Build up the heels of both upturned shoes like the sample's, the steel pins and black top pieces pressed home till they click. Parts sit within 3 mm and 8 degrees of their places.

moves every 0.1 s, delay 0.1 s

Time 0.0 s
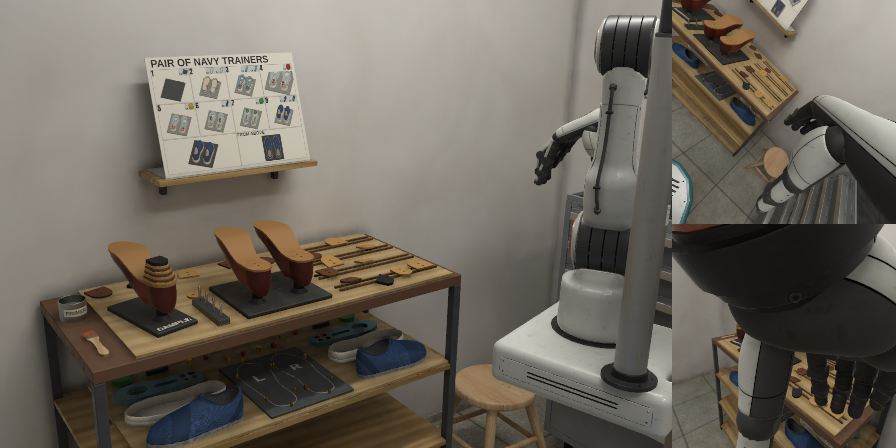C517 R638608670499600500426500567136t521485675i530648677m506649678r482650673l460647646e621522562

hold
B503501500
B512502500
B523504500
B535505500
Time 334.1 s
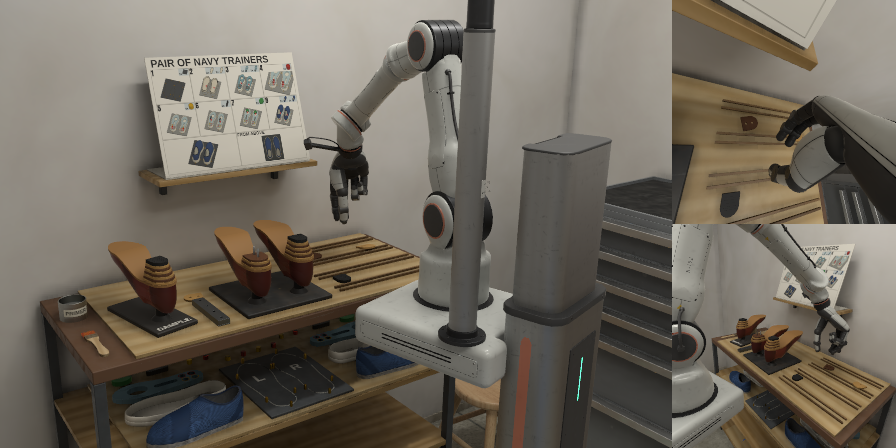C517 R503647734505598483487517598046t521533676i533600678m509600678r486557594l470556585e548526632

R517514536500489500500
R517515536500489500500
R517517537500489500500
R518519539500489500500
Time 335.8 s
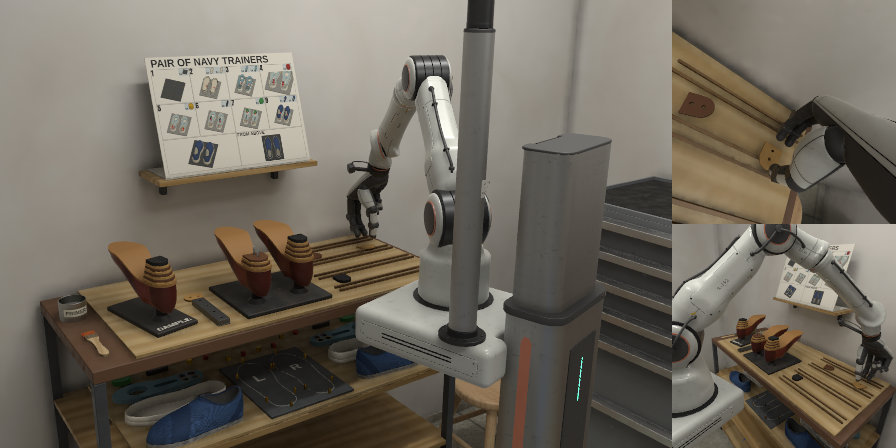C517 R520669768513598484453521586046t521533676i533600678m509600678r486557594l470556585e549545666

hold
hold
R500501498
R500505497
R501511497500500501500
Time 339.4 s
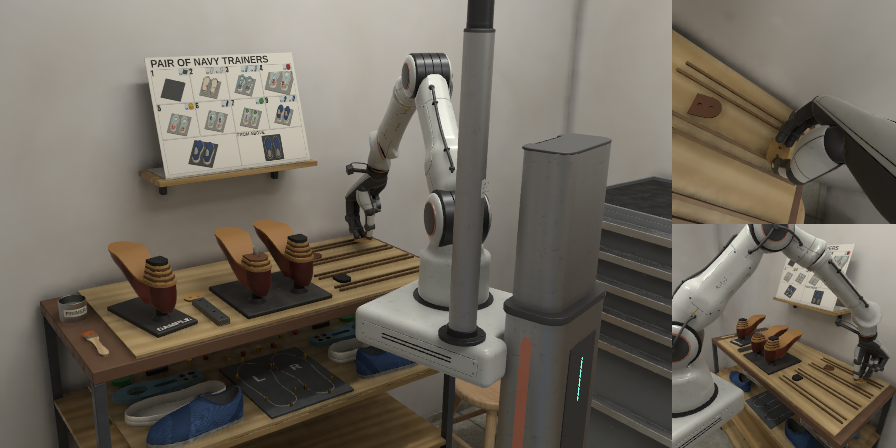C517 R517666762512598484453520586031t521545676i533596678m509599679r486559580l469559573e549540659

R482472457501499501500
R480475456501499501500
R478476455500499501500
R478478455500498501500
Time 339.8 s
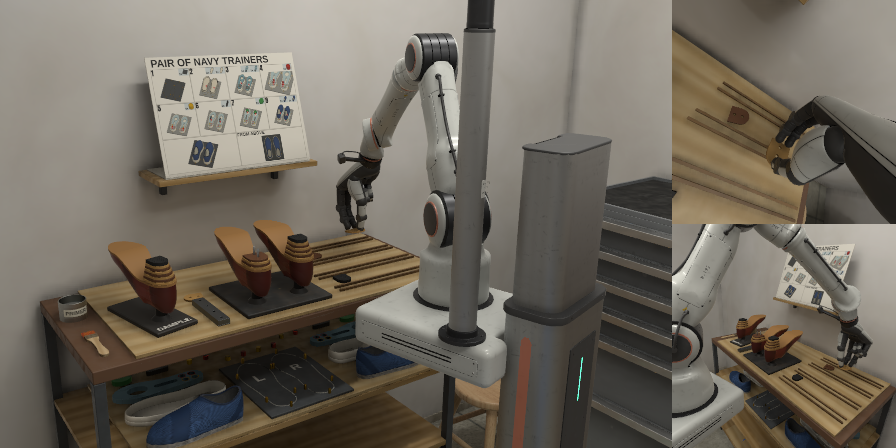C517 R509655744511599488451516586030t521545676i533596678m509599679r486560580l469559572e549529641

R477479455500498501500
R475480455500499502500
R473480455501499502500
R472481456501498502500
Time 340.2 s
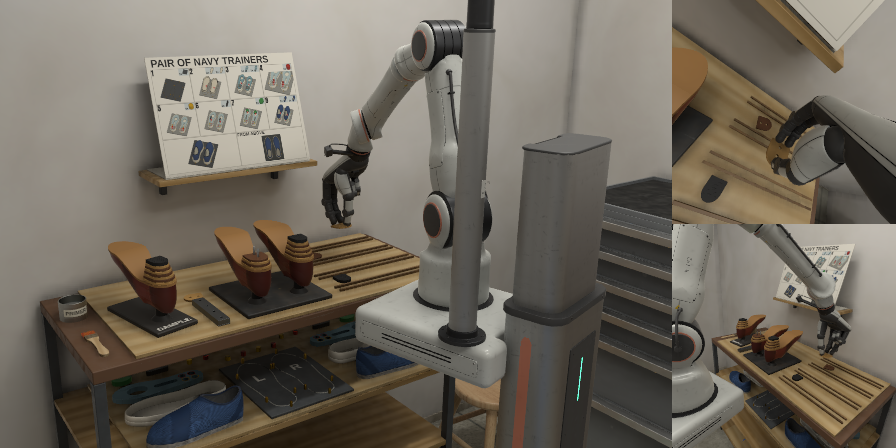C517 R498646725509599490449513585030t521545676i533596678m509599679r486560580l469559572e552524623

R472482457
R471484457500499502500
R469485457501498502500
R469486457501498502500
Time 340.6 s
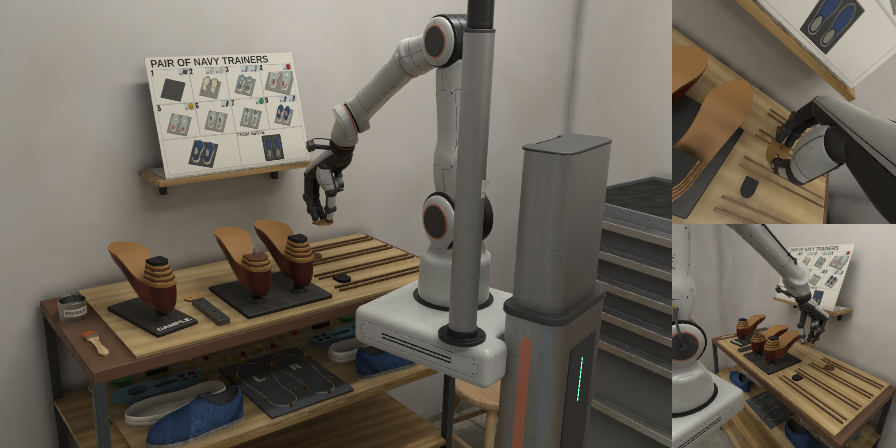C517 R488639709507600493448510585030t521545676i533596678m509599679r486560580l469559572e556522613

R468486457500499502500
R468488457500499502500
R468489457501498502500
R467491457501498503500
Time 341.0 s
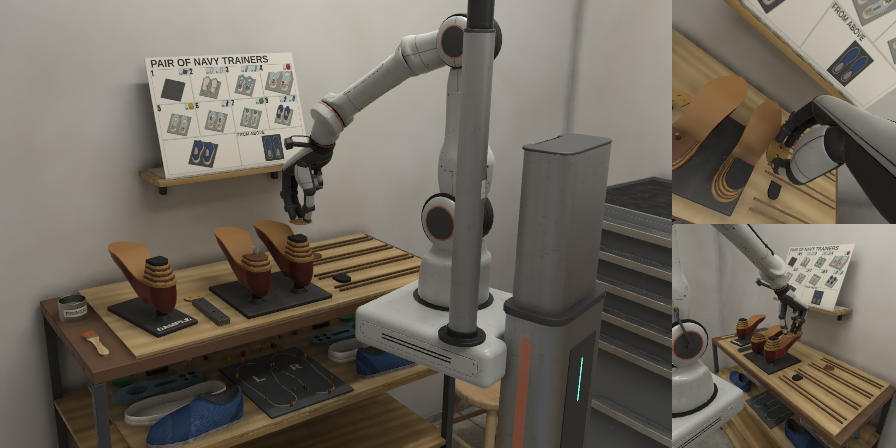C517 R472633688505600497445505584030t521545676i533596678m509599679r486560580l469559572e563522604

R467493457500498503500
R468495456500498502500
R470498456500499502500
R474502458500499502500
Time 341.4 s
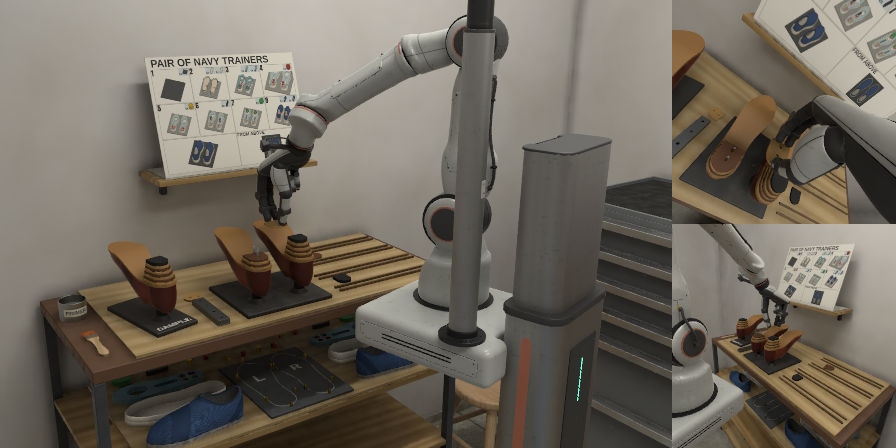C517 R458630669502600500443501582030t521545676i533596678m509599679r486560580l469559572e564522605

R481506464500498502500
R489510477
R495511489
R499507497
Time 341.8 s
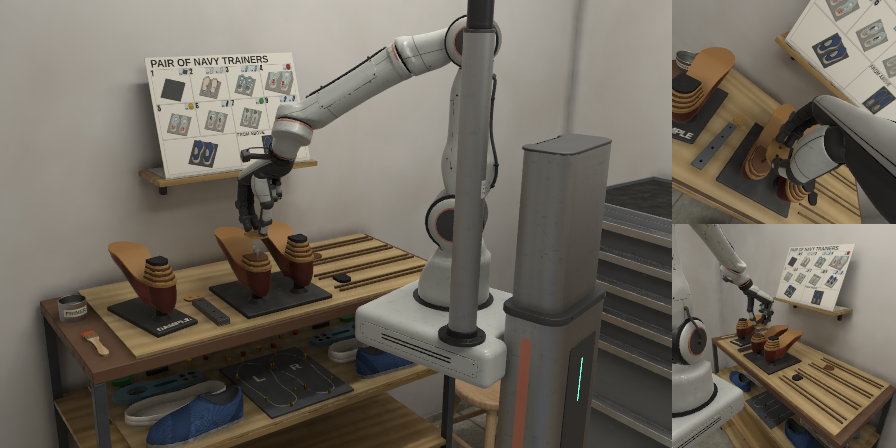C517 R451633656500600501442500582030t521545676i533596678m509599679r486560580l469559572e562522606

hold
hold
hold
hold
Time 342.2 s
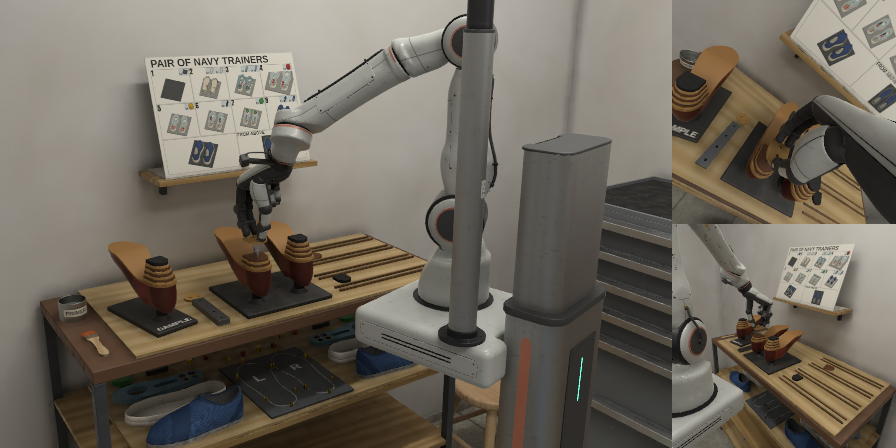C517 R450634655500600500442500581030t521545676i533596678m509599679r486560580l469559572e562522606

R501499501
R501499502
hold
R501500501501500500500
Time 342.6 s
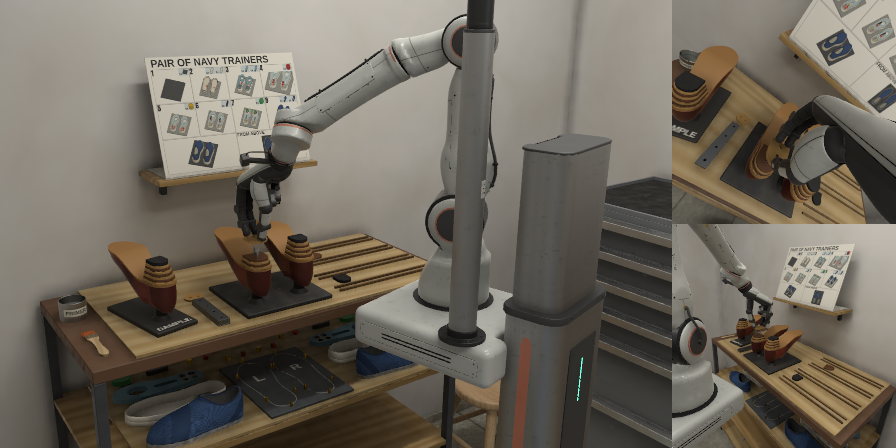C517 R450634656500600500442500581030t521545676i533596678m509599679r486560580l469559572e562522606

hold
hold
R501503499
R500507498
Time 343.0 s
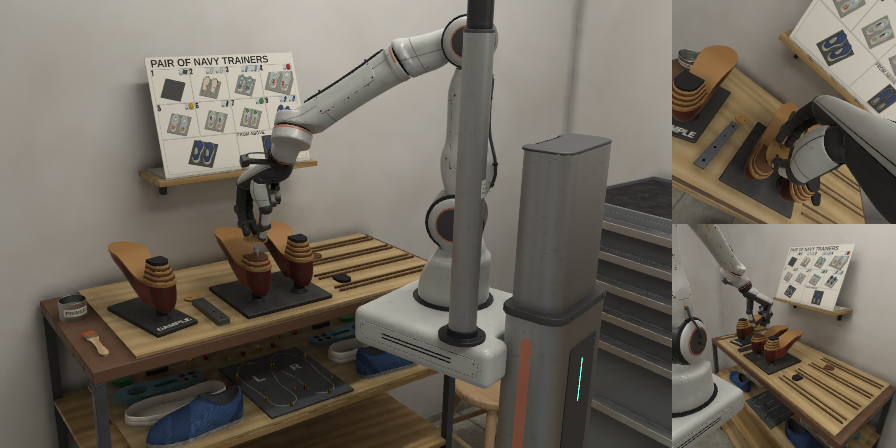C517 R451634656500600501442499581030t521545676i533596678m509599679r486560580l469559572e562522606

R500509498
R501508499
R501506501
R501504502
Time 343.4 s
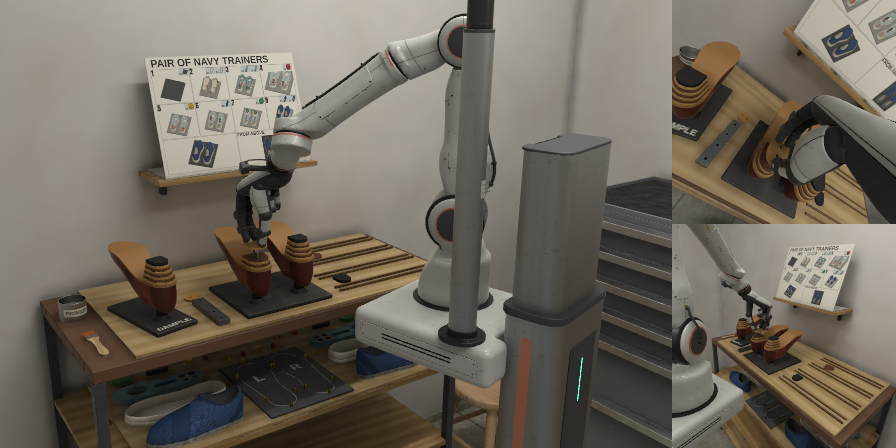C517 R450638655500600501442499581030t521545676i533596678m509599679r486560580l469559572e560522607

R501503502
R501502501
R501503500
R501504500
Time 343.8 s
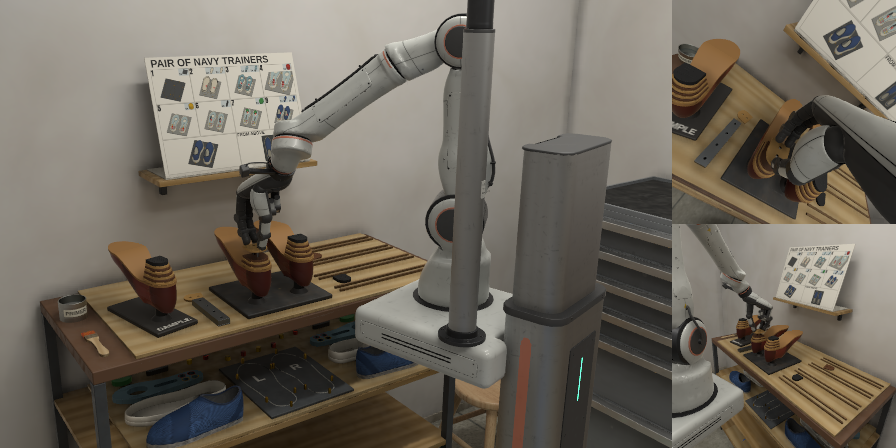C517 R450640656500600501442500581030t521545676i533596678m509599679r486560580l469559572e558522607

hold
hold
hold
R501503500
R501507500
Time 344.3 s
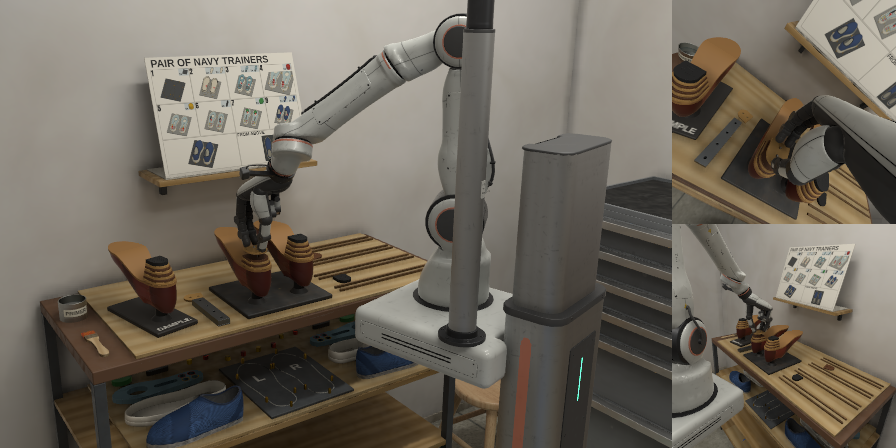C517 R450641656500600501442499581030t521545676i533596678m509599679r486560580l469559572e558522607

R501508500
R501507501r499501499
Rt501506498i500498499m500494498r500500502l501499502
Rt501496500i500501500m500498499r500499505l501499505
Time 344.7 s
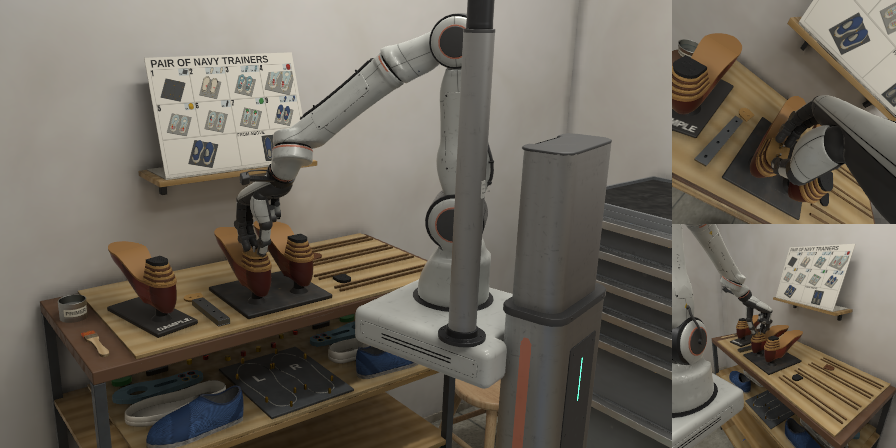C517 R450644656500600501442500581030t521545676i533595678m509599678r486560579l469559572e556522608

R501500500t501490500i500503500m500500499r500497511l502496509
Rt501489500r500498507l501497509
Rt500489500i501503500m500501500
Rt500494500r500500503
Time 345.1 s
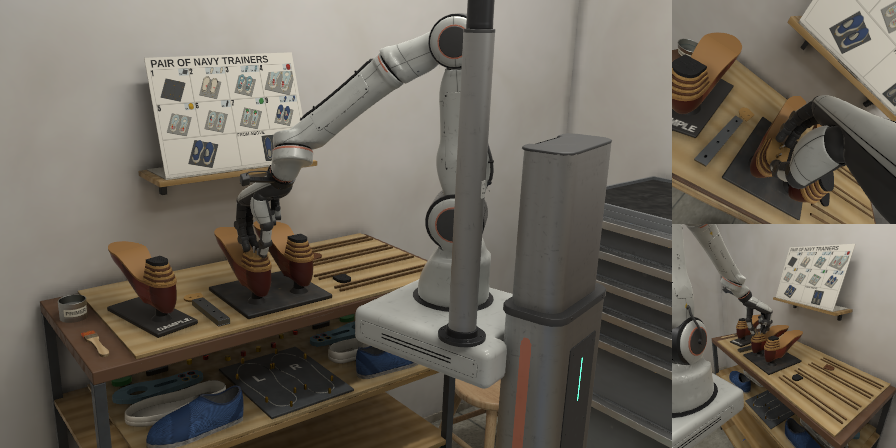C517 R450644656500600501442500581041t522536676i533598678m509598678r486558589l470555582e556522608

Rt500499500l500500502
Rr500500503
Rr500500503
Rt500501500
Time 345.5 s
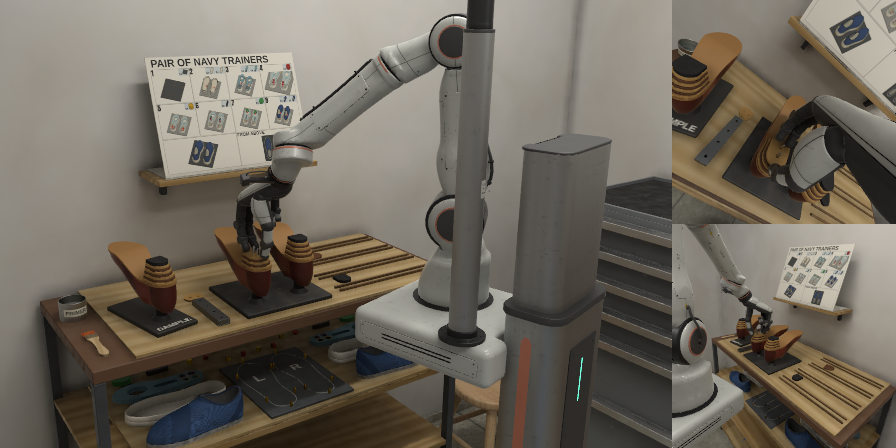C517 R450644656500600501442499581044t521533676i534599678m509599678r486557593l470555584e556522608

hold
hold
R501493501
R502486502
R507482509499497501500
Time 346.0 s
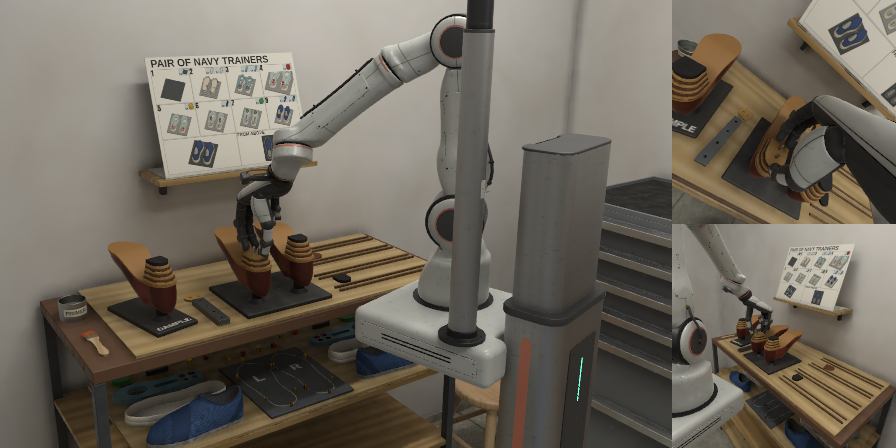C517 R451642656500600501442499581044t522534676i534599678m509599678r486557594l470555584e558522608

R513483516499493500500
R516486520500492500500
R517491521500492500500
R516495520500492500500
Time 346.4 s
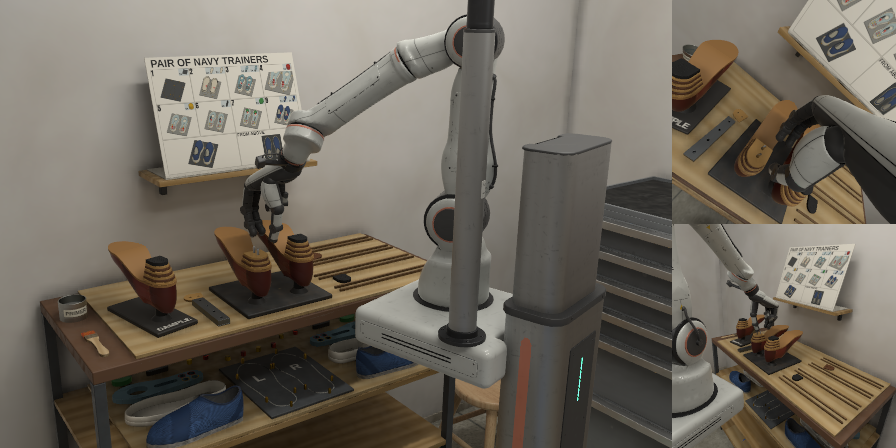C517 R457636664500600500433500574044t522534676i534599678m509599678r486557594l470555584e565522605

R514496518501492500500
R512496516501493500500
R511496515500494500500
R511497514500494501500
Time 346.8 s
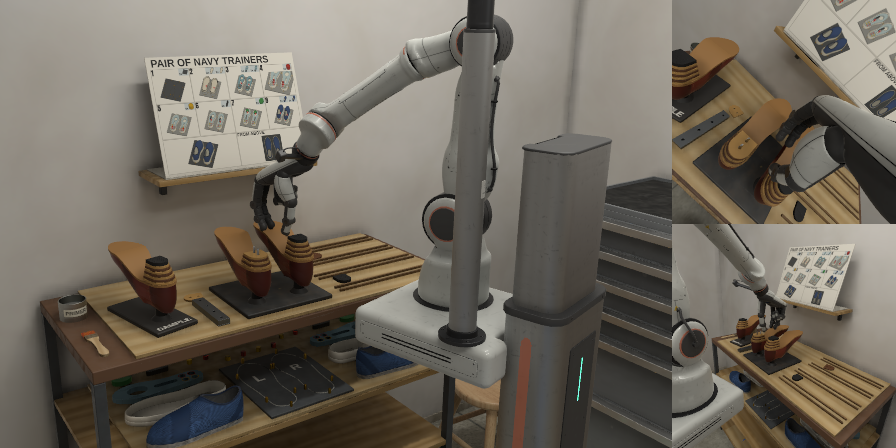C517 R462634671499600500425499566044t522534676i534599678m509599678r486557594l470555584e566522603

R511498513501495501500
R510498513501495500500
R510499513500494500500
R510499513500494500500
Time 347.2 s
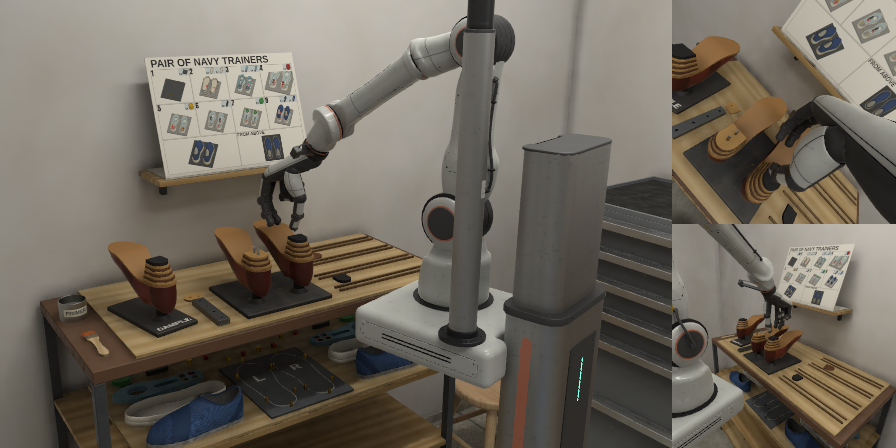C517 R465634676498600500421498561044t522534676i534599678m509599678r486557594l470555584e567522602

R510499513500495500500
R511499513500494500500
R512500514500494500500
R512501515501493500500
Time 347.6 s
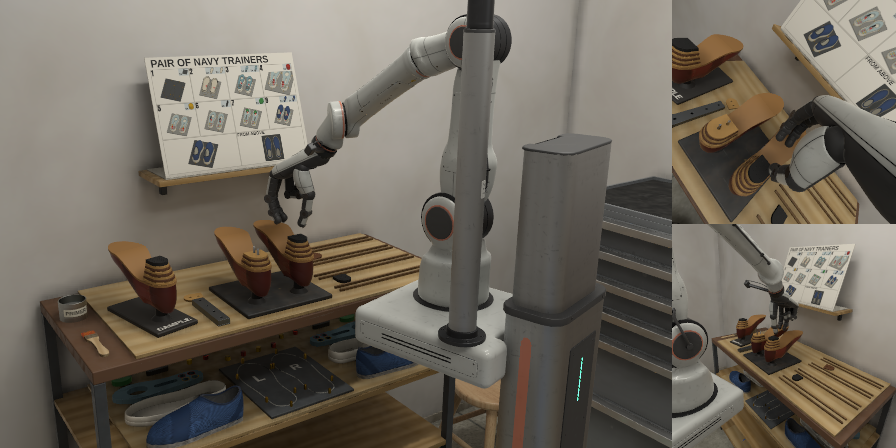C517 R470633682498600500415498553044t522534676i534599678m509599678r486557594l470555584e565522602

R512503515501493501500
R514504516500493501500
R515504518501492501500
R516505520501491501500
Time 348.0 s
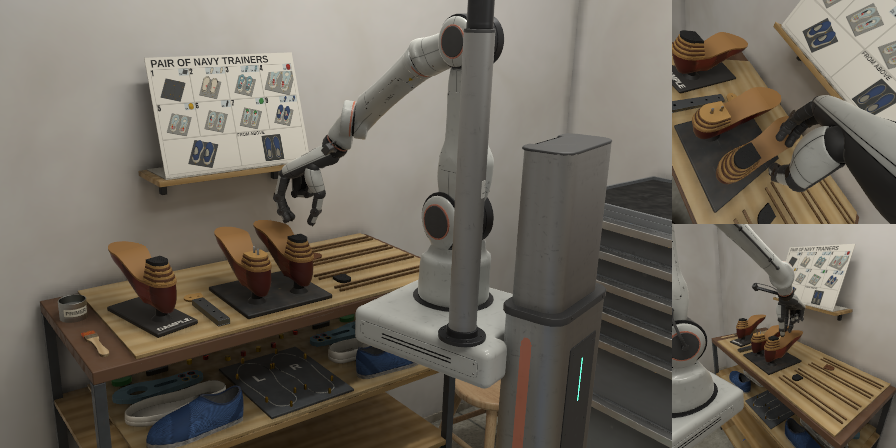C517 R475635689496600500410497544044t522534676i534599678m509599678r486557594l470555584e562522605

R517506522501490501500
R519508525501489502500
R520511527501487502500
R518517530501484501500
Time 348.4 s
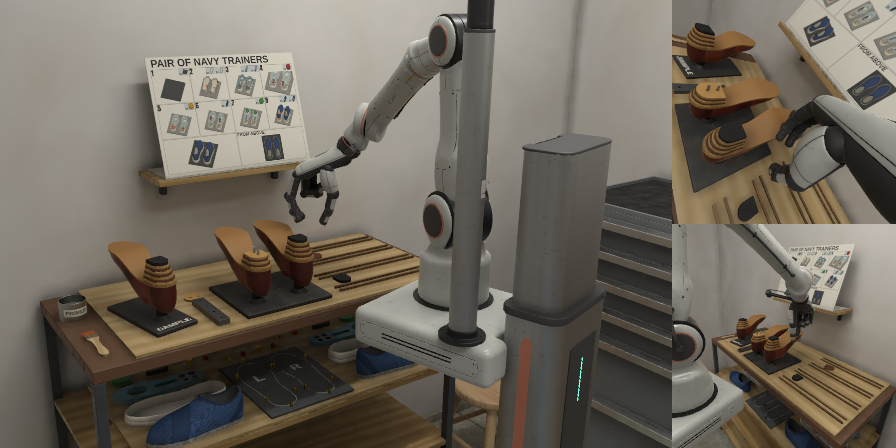C517 R483638701493600501404493526044t522534676i534599678m509599678r486557594l470555584e556522616

R515523532501482501500
R510530532501478500500
R506534531501475499500
R502535530501475499500
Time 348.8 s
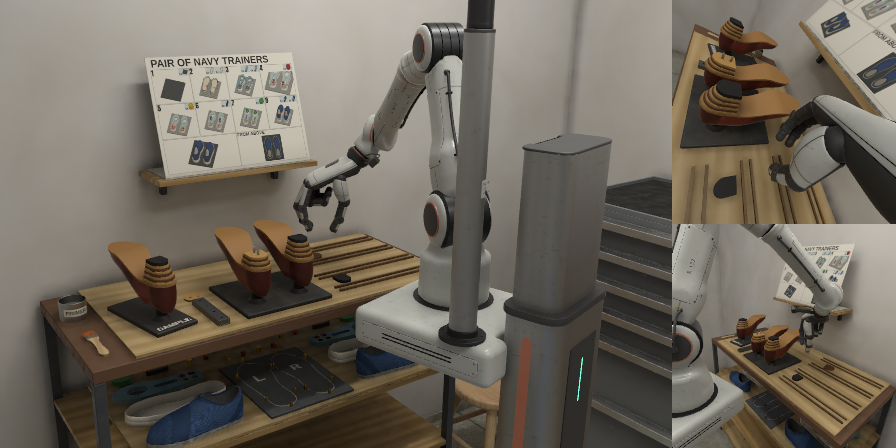C517 R488649713492600500400492498044t522534676i534599678m509599678r486557594l470555584e552527635

R499533531502475499500
R495525533502474498500
R492516535502474498500
R491509535502476498500
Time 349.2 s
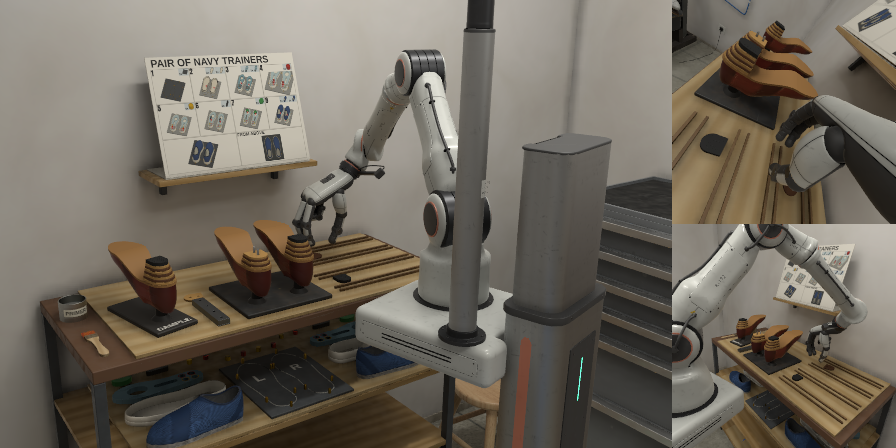C517 R486662728494600499409494458044t522534676i534599678m509599678r486557594l470555584e545542661

R490506534503477497500
R490507531503479497500
R490509527503482498500
R493511519503488498500
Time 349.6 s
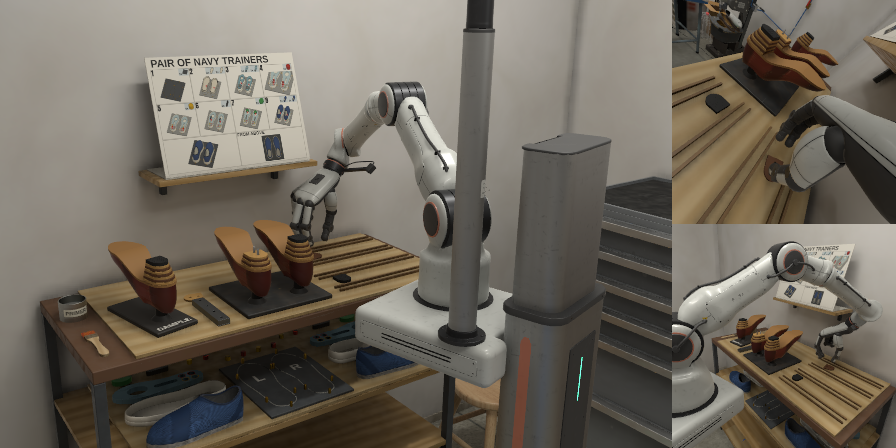C517 R482666744498600501431499428044t522534676i534599678m509599678r486557594l470555584e535566680

R495511510502494499500
R498506504502498500500
R500501501
R500498499501500500500
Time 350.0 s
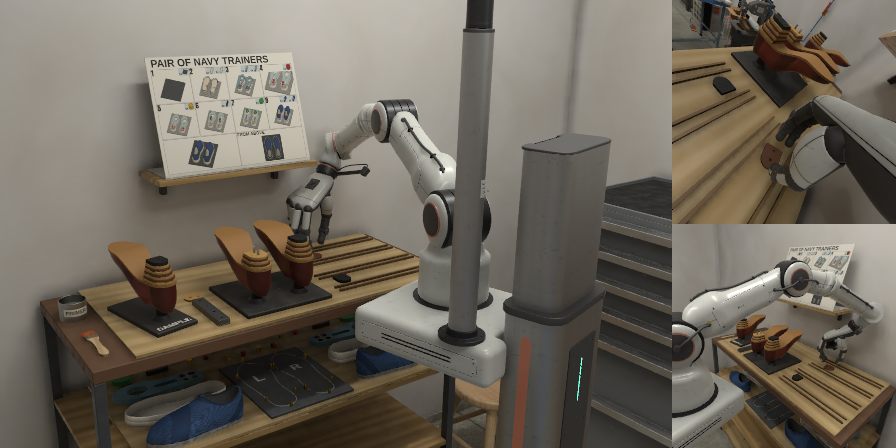C517 R481670747498600503435501424044t521534676i534599678m509599678r486557594l470555584e533572682

hold
hold
R501501499
R501505498
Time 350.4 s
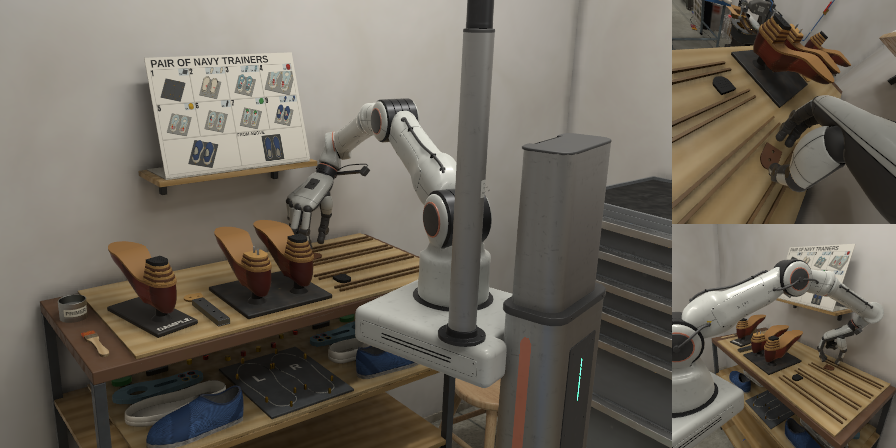C517 R481670747499600503436501423044t521534676i534599678m509599678r486557594l470555584e533572682

R500510498
R500514497
R500512498
R500508499i500499500m500499500
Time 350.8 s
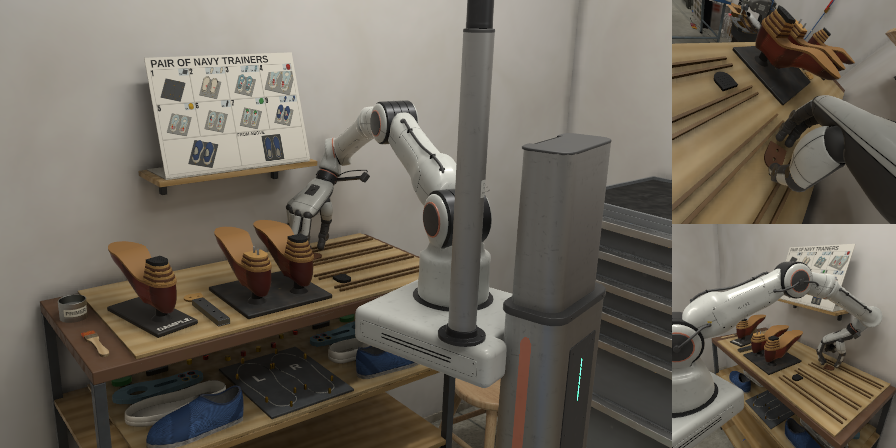C517 R481676746499600503436501424044t521534676i534599678m509599678r486557594l470555584e533574683

R500504499t500504500i500496500m500495500
R501502499
Ri500496500m500495500
Rt500504500i499501500m500501500
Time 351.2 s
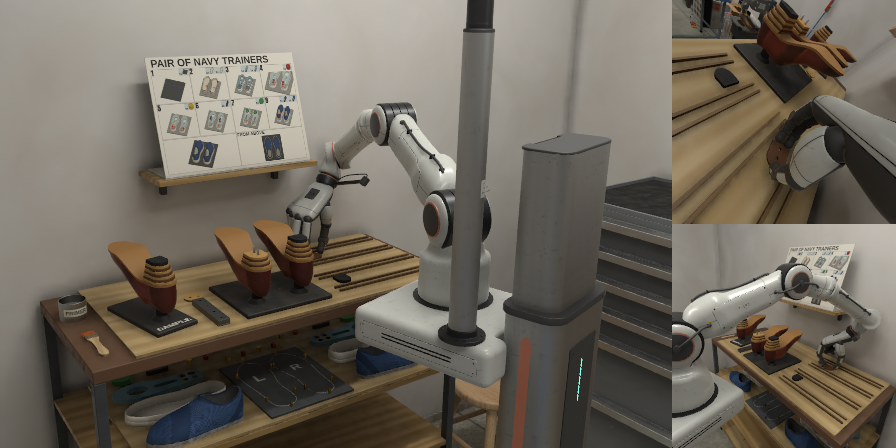C517 R480677746499600503436501424039t521536677i534596678m509596678r486557594l470555584e533574683

Rt500504500
Rt500505500
Rt500505500m500499500
Rt500506500m500499500
Rt500506500
R500499498t500507499
Rt500508499
R499499498
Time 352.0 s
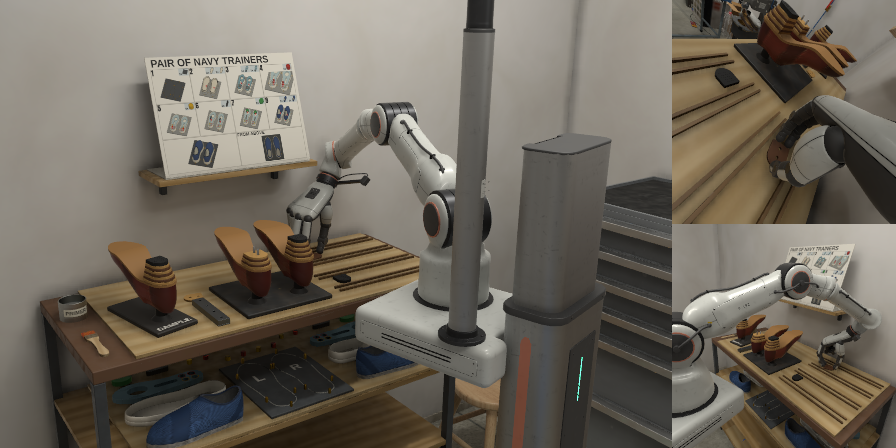C517 R481677746499600503435502424035t521541677i533597678m509597678r486557594l470555584e533574683

R500498499t500505500i500501500
R500497499t500501499i500499500m500498499
R500496499t500505498i500497499m500496498r500500497l501501498
R500495499t501509497i500495499m500493498r500500496l501501496
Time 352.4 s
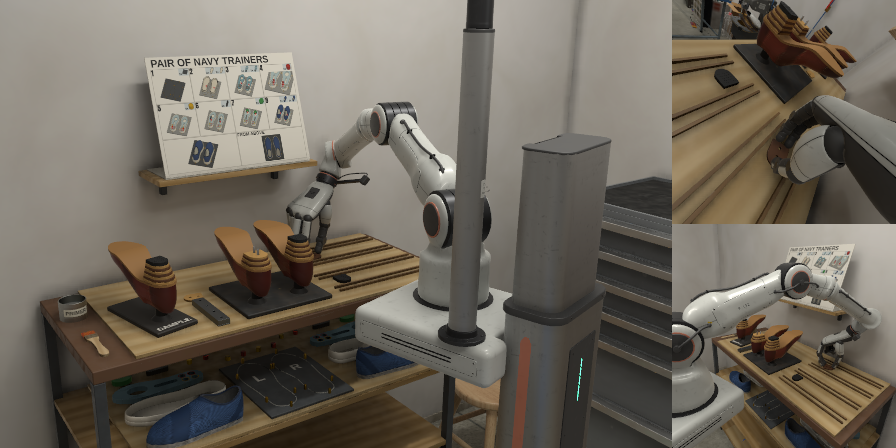C517 R481676746499600503436501424030t521545677i533598678m509597678r486557594l470555584e533574683

R501494499t501511497i500495499r500500496
R501495499r500500496l501501496
R500496499r500500496l501501497
R500498499r500500496l501501497
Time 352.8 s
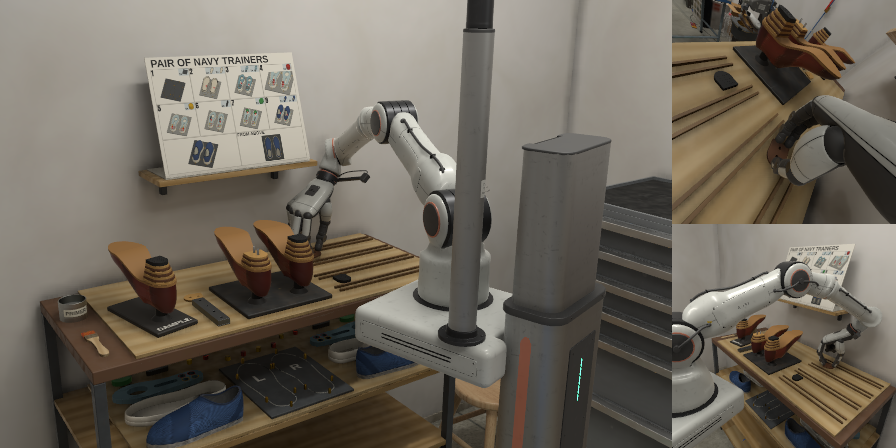C517 R481674746499600503436501424028t521546676i533594677m509597678r486557589l470557580e533573683

Rr500501496l500501497
Rr500501496l500501497
hold
Rr499501496l500501497
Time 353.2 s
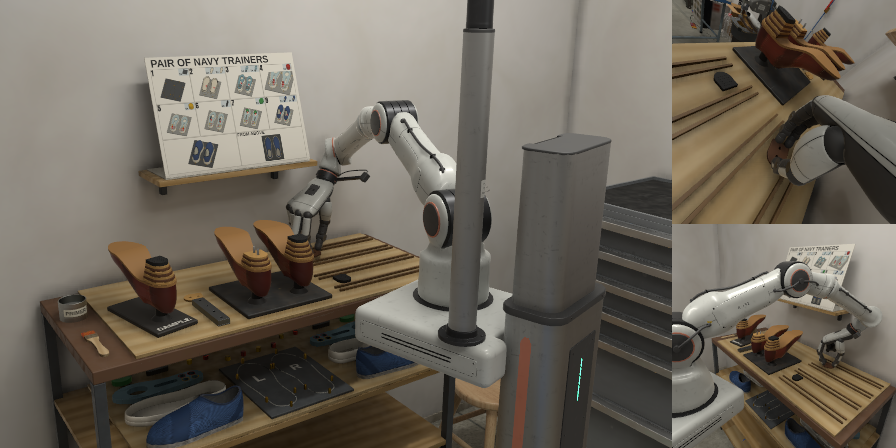C517 R481674746499600503436501424028t521546676i533594677m509597678r486558584l470558576e533573683

R500499498
R500499497
Rr500502498l500501499
hold
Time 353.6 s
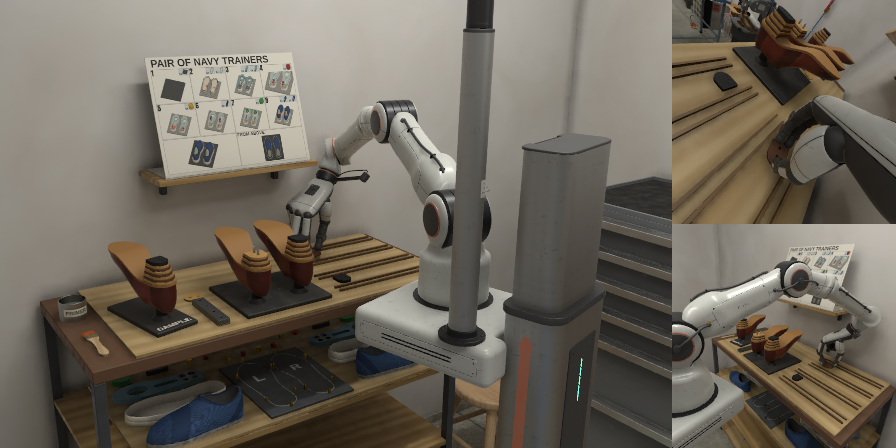C517 R480674746499600503436501424028t521546676i533594677m509597678r486559581l469559573e533572682

hold
R502493496500502500500
R503487492499505500500
R504481484499511501500
